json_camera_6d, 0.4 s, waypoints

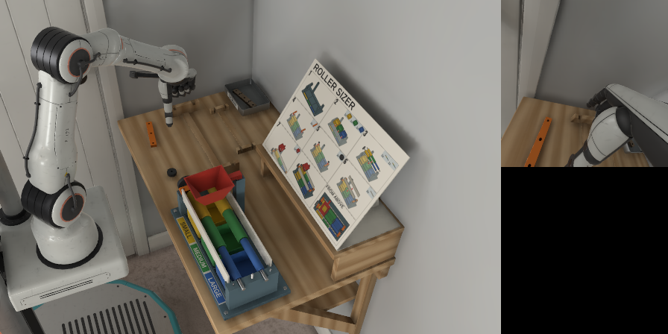R -259 -204 1817, -7 70 71, -2 -71 70, 100, tips 21 -16 175, 22 148 176, 9 62 106, -14 57 94, -30 55 85. Base. Camera 1232, 2 -71 -71
{"arm": {"position": [-0.259, -0.204, 1.817], "rotation": [-0.998, -0.033, -0.061, -0.019, -0.715, 0.699], "gripper": 0.100, "thumb": [0.021, -0.016, 0.175], "index": [0.022, 0.148, 0.176], "middle": [0.009, 0.062, 0.106], "ring": [-0.014, 0.057, 0.094], "little": [-0.030, 0.055, 0.085]}, "base": [0.000, 0.000, 0.000]}

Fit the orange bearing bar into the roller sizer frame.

{"arm": {"position": [-0.324, -0.144, 1.823], "rotation": [-0.964, 0.112, -0.241, -0.250, -0.695, 0.675], "gripper": 0.100, "thumb": [0.021, -0.016, 0.175], "index": [0.022, 0.148, 0.177], "middle": [0.009, 0.062, 0.106], "ring": [-0.014, 0.057, 0.093], "little": [-0.030, 0.055, 0.085]}, "base": [0.000, 0.000, 0.000]}
